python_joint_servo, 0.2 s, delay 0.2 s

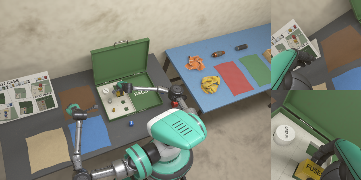R joints 87 22 -85 82 -135 79 -106, 622 -36 61, 0 0 -100, 98 -19 0, 28, tips 15 23 125, 23 65 126, 6 66 125, -10 43 55, -22 42 51. L joints 100 82 -62 110 83 -85 28, 481 363 284, 0 -1 -100, -100 0 0, 96, tips 15 12 123, 21 -106 124, 4 -106 125, -13 -107 122, -28 -104 102. Torso joints 238. Base. Camera -191 549 1637, 41 -37 -83, -53 -84 12
right.servo_j([1.526, 0.376, -1.475, 1.429, -2.351, 1.373, -1.848])
right.gripper.move(0.028)
right.move_thumb(0.015, 0.023, 0.125)
right.move_index(0.023, 0.065, 0.126)
right.move_middle(0.006, 0.066, 0.125)
right.move_ring(-0.010, 0.043, 0.055)
right.move_little(-0.022, 0.042, 0.051)
left.servo_j([1.737, 1.424, -1.086, 1.924, 1.456, -1.482, 0.490])
left.gripper.move(0.096)
left.move_thumb(0.015, 0.012, 0.123)
left.move_index(0.021, -0.106, 0.124)
left.move_middle(0.004, -0.106, 0.125)
left.move_ring(-0.013, -0.107, 0.122)
left.move_little(-0.028, -0.104, 0.102)
torso.move(0.238)
base.move(0.000, 0.000, 0.000)

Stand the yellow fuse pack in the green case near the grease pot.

right.servo_j([1.515, 0.372, -1.484, 1.422, -2.361, 1.362, -1.841])
right.gripper.move(0.013)
right.move_thumb(0.016, 0.033, 0.123)
right.move_index(0.023, 0.059, 0.124)
right.move_middle(0.006, 0.062, 0.124)
right.move_ring(-0.010, 0.043, 0.056)
right.move_little(-0.021, 0.041, 0.052)
left.servo_j([1.737, 1.423, -1.086, 1.923, 1.456, -1.482, 0.489])
